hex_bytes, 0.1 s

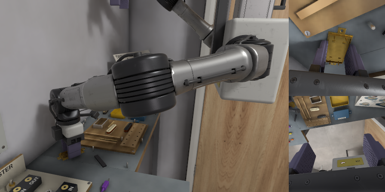R -101 -106 862, 0 100 0, 22 0 98, 94. L -226 368 546, 0 100 0, 67 0 -74, 35. Base. Camera 381, 1 31 95, 100 -3 0

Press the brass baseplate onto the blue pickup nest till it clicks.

8008008008008008000008247F575A7FB7FF7F2A6C800800800
